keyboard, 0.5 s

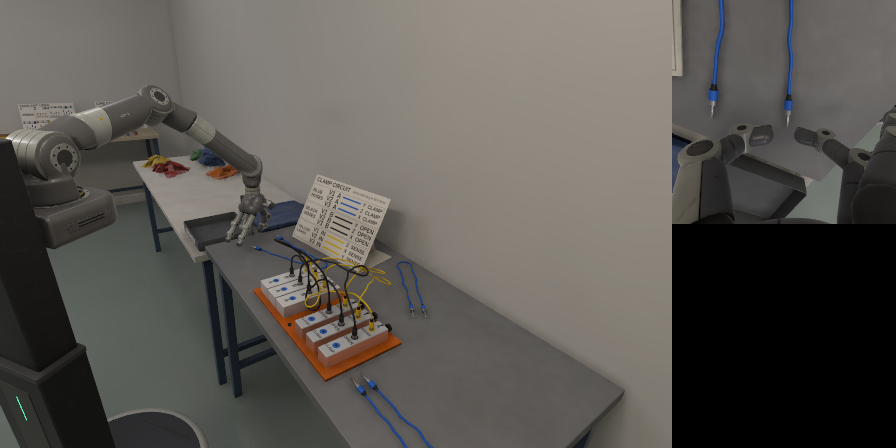R -314 684 1421, 1 100 0, -52 0 -86, 24, tips 0 -25 158, 30 125 157, 0 23 160, -30 125 157. Base. Camera 1619, 1 41 91, 100 -3 0

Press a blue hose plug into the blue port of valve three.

> d20 f45 s23 k1 j1
